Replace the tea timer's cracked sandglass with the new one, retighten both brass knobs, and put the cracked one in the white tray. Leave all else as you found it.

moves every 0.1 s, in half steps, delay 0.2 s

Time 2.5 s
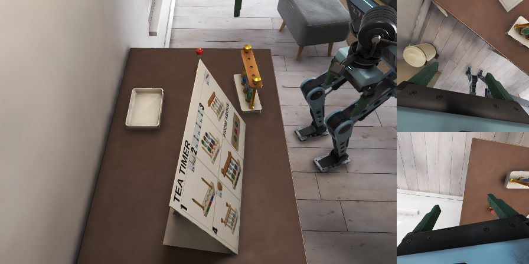C554 R527660511500600499533499406110e562617578 L592656391500600500467500594110e664618367

hold
B502502500
B508507500
B517513500
B525520500
B531525501
B537530501
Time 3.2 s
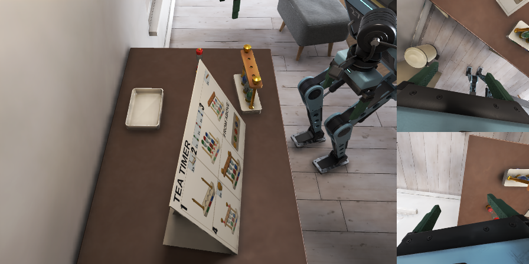C554 R524660506500600499533499406110e560617575 L589656386500600500467500594110e662618363

B541533501
B543534500
B543535500
B542534500
B539532501
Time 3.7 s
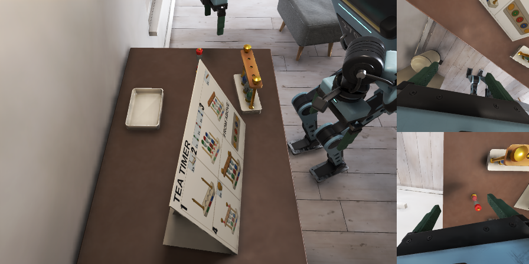C554 R509660482500600499533500406110e546617553 L575656363500600500467500594110e648618342

B535528501
B529523501
B522517500
B514511500
B506505500
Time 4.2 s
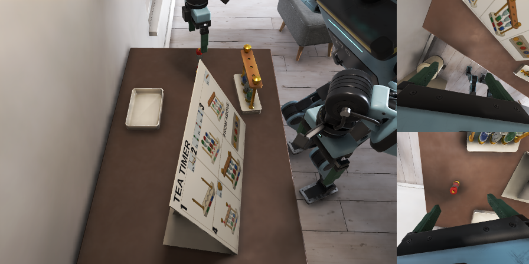C554 R496661461500600500534500406110e533617531 L562656342500600500466500594110e635618320

hold
hold
hold
hold
hold
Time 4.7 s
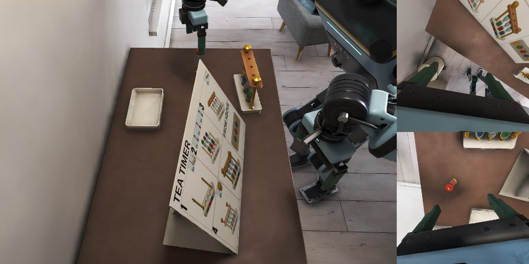C554 R495660459500600499533499406110e530617527 L561656340500600500466500594110e633618316

hold
hold
R506500501500520500460
R514498500500544500460
R524496499500568500460
R530496500500586500500
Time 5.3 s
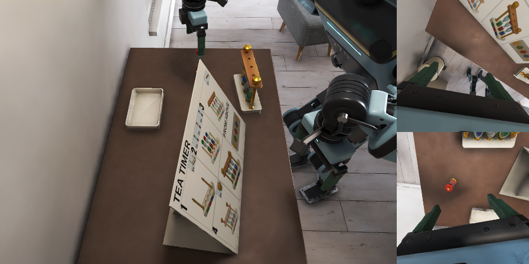C554 R495660459500600499528499404110e530617527 L561656340500600500466500594110e633618316

R532496500500594500500e509480511
R532496500500596500500e511474510
R532496500500598500460
R532496500500598500460
R532496500500596500500
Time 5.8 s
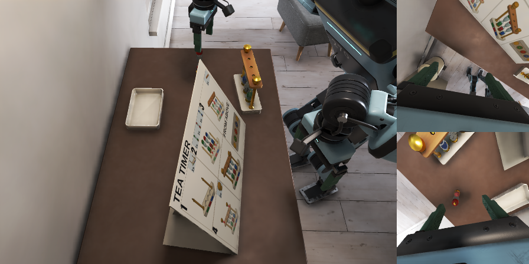C554 R503659459499600500454500411080e532613530 L561656340500600500466500594110e633617316

R532496500500596500500e511478508
R533496498500598500500e513474506
R533494498500598500500e513476508
R532496500500598500500e509484507
R532496500500598500500e505496511
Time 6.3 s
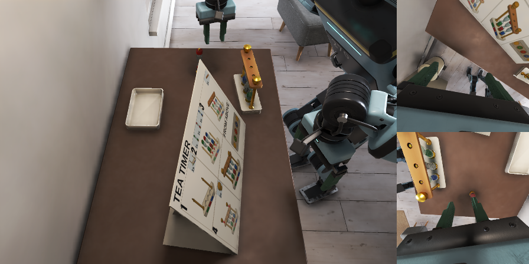C554 R512658459499600500402500481040e535608532 L561656340500600500466500594110e633618316

R532496500500596500500e503498506
R532496500500596500500e501502506
R533496498500598500500e503498506
R532498500500598500500e499504506
R532496500500598500500e501500504
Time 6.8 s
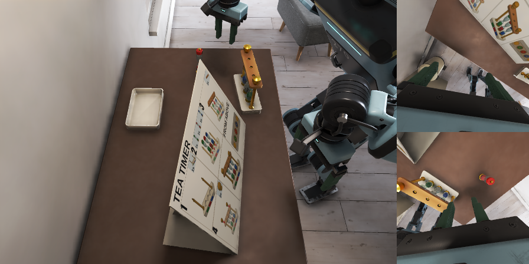C554 R520657459500600500424500565040e537606534 L561656339500600500466500594110e633618316

R530496500500598500500e501500504
R533496498500598500500e504496503
R533496498500596500500e502498502
R532496500500596500500e502498502
R532496500500594500500e504494503
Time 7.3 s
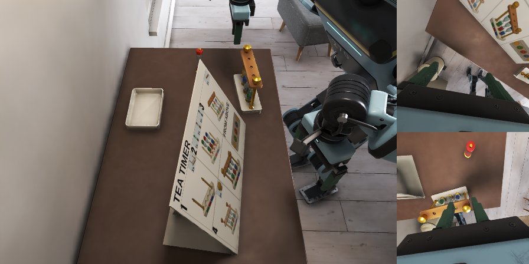C554 R529656459500600500505500600040e537606536 L561656340500600500466500594110e633618316

R528498500500582500500e498504500
R520498499500566500500e488522498
R512498500500546500500e490520499
R508500501500528500500
R504500501500512500500
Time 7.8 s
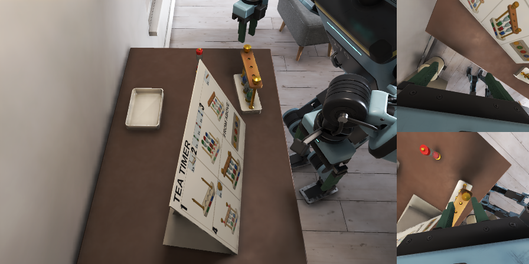C554 R536656459500600500570500571040e537607536 L561656340500600500466500594110e633617316

hold
R500500500
hold
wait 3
R502512500
R504526503500502500500
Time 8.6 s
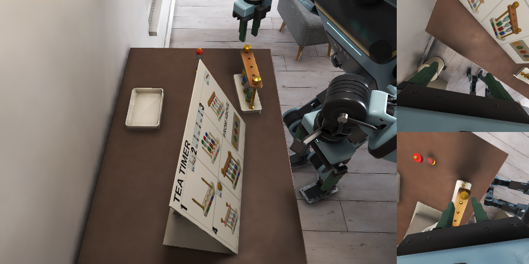C554 R538655459500600500582500558040e536608536 L561656340500600500466500594110e633618316

R503540504500504500500
R503550506
R503552504
R502544500
R500524498
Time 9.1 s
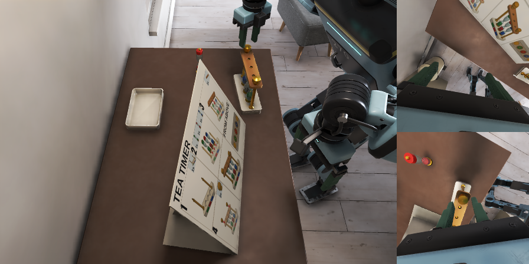C554 R538663460500600500583500556040e535611537 L561656340500600500466500594110e633618316

R500508500500502500476
hold
hold
hold
hold
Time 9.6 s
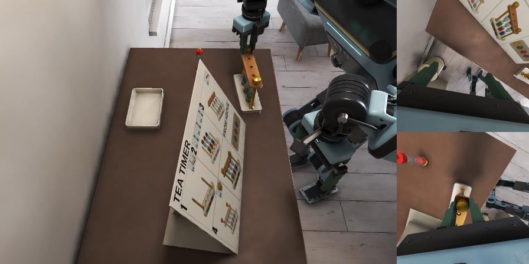C554 R539669460500600500583500556025e534614537 L561656339500600500466500594110e633618316

hold
R500500500500482500500
R500500500500466500500
R500500500500460500500
R502500500500454500500e500500500
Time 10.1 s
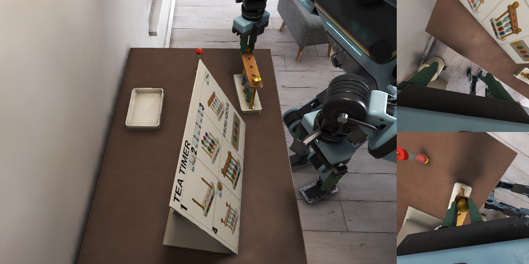C554 R538669460500600500580500560025e534614537 L561656339500600500466500594110e633618316

R502500500500432500500
R500500500500410500500
R500500500500398500500
R500500500500396500500
R500500500500396500500e497510496
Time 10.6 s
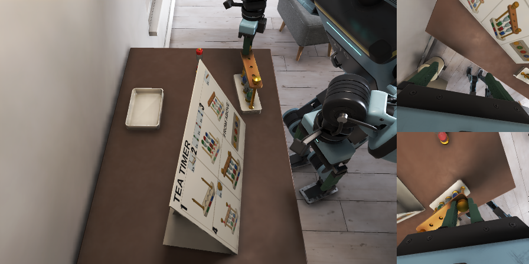C554 R538669460500600500527500596025e533617537 L561656340500600500466500594110e633618316

R500500500500396500500
R500500500500394500500
R500500500500394500500
R500500500500396500500
R500500498500396500500e496512497
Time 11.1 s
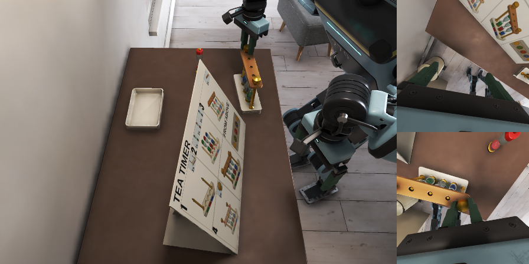C554 R538669460500600500436500576025e532621537 L561656340500600500466500594110e633618316

R500500498500396500500
R502500498500394500500
R502500498500394500500e497512496
R502500498500396500500
R502500498500396500500
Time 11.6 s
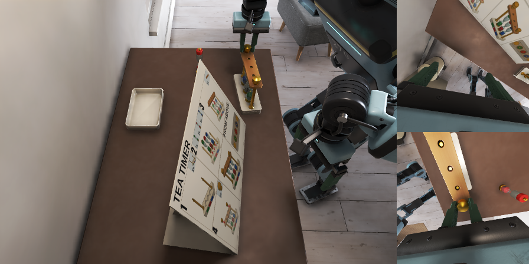C554 R538669460500600500400500500025e530626536 L561656340500600500466500594110e633618316

R500500498500394498500
R500500498500394498500e497512496
R500500498500396500500
R500500498500396500500
R502500498500394500500e497514494
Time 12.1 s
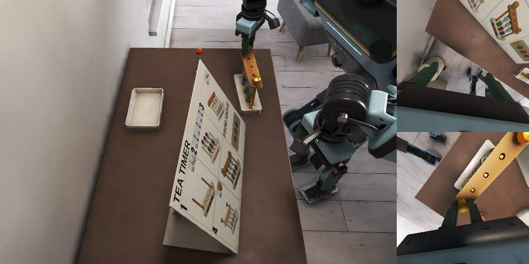C554 R538669460500600500444500417025e529630535 L561656340500600500466500594110e633618316

R502500498500394500500
R500502500500394500500e502490500
R500502500500396500500
R502502500500396500500e500500498
R500502500500394500500
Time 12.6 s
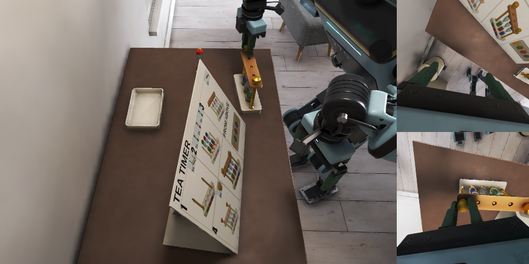C554 R538669460500600500546500411025e529632535 L561656340500600500466500594110e633618316

R500502500500402500500
R500502500500440500500
R500502500500478500500
hold
hold
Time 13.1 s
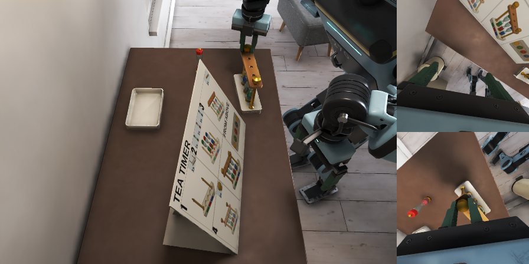C554 R538669460500600500594500466025e529634534 L561656339500600500466500594110e633618316

R500502500502500500511
R500502500502508500500
R500502500500546500500e502490502
R500500500500586500500
R500498502500604500500e503484504
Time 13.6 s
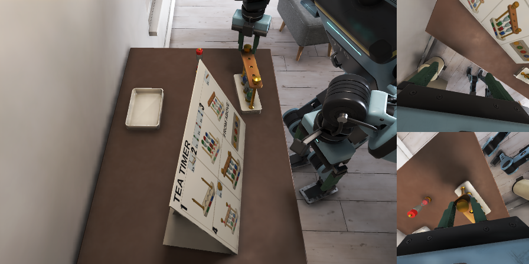C554 R539669460500600500594500465036e529634534 L561656340500600500466500594110e633618316

R500498500500608500500
R500500500500608500500e503482504
R500500500500608500500
R500500500500608502500
R500500500500608502500e503486504
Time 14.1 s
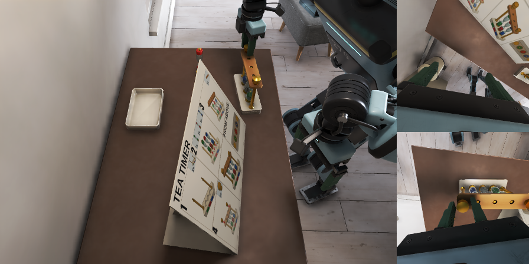C554 R538669460500600500521500402036e529630535 L561656340500600500466500594110e633618316

R500500500500608500500
R500500500500608500500e505480507
R500500500500610500500
R500498500500610502500
R500500500500608500500
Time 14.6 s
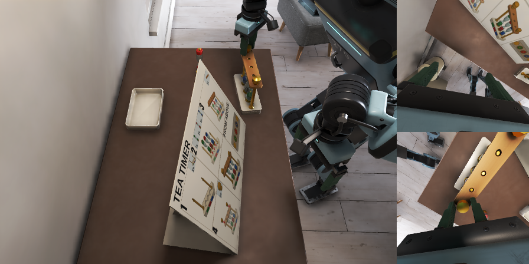C554 R538670460500600500429500430036e530625536 L561656340500600500466500594110e633618316

R500500500500608500500e506480503
R500500500500608500500
R500500500500608502500
R500500500500608500500e506482503
R500500500500608500500
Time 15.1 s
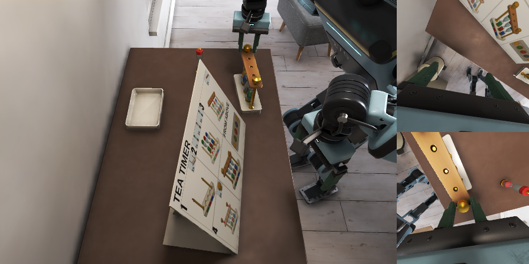C554 R539669460500600500403500522036e532621537 L561656339500600500466500594110e633618316

R500500500500608500500
R500500500500608502500e506482501
R500500500500608500500
R500498500500608500500e508478499
R500500500500610500500
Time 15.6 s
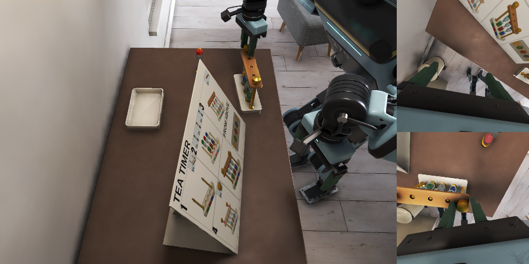C554 R539669460500600500457500590036e533617537 L561656340500600500466500594110e633618316

R500500500502610500500
R500500500500608500500e508478497
R500500500500600500500
R500498500500564500500
R500498500500524500480
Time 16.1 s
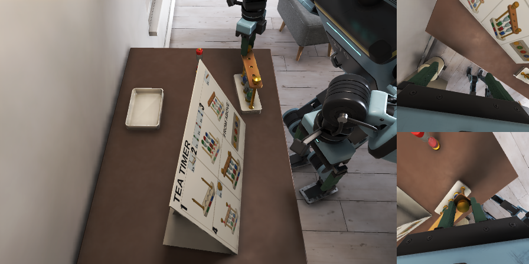C554 R538669460500600500561500579036e535611537 L561656339500600500466500594110e633618316

hold
R500500500500492500500
R500500500500454500500
R500500500500412500500e494514499
R500500500500392500500
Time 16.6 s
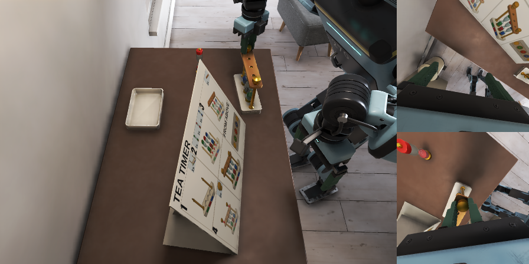C554 R539669460500600500572500570025e536610537 L561656340500600500466500594110e633618316

R500500500500390500500
R500500500500390500500e492520499
R500500500500390500500
R500500500500390500500e494516497
R500500500500390500500
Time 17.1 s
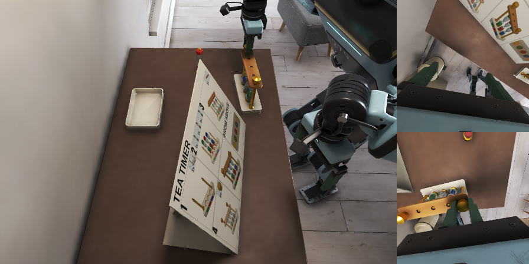C554 R539669460500600500492500600025e534615537 L561656340500600500466500594110e633618316

R500500500500390500500
R500500500500390500500e494518497
R500500500500390500500
R500502498500390498500e496512499
R500502498500390498500
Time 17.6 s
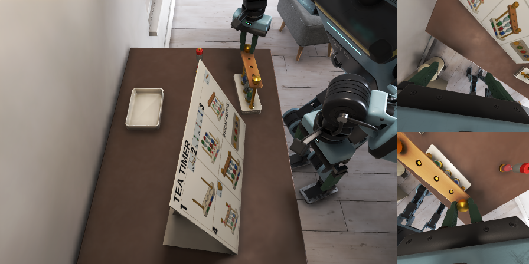C554 R539669460499600500407500536025e532620537 L561656340500600500466500594110e633617316

R500502498500390498500
R500502500500390498500
R500502500500390498500e496514497
R500502498500390498500
R500502498500390498500
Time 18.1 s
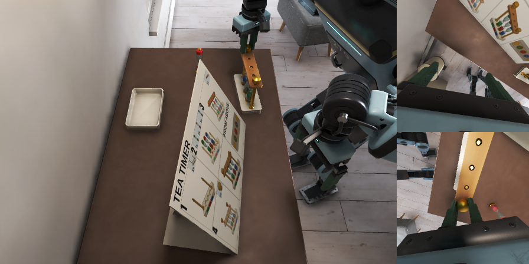C554 R538669460500600500421500439025e531625536 L561656340500600500466500594110e633618316

R500502500500390498500
R500502500500390498500e497514494
R500502500500390500500
R500502500500390500500
R500502500500390500500e497514494
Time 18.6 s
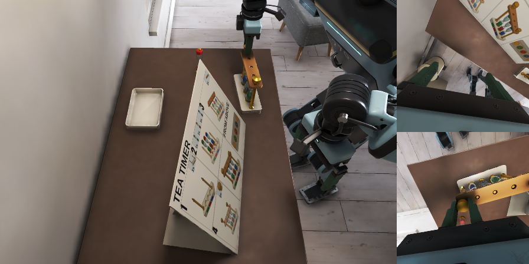C554 R538669460500600500510500401025e530629536 L561656339500600500466500594110e633618316

R500502500500390500500
R500502500500390500500e498510498
R500502500500398500500
R500502500500434500500
hold
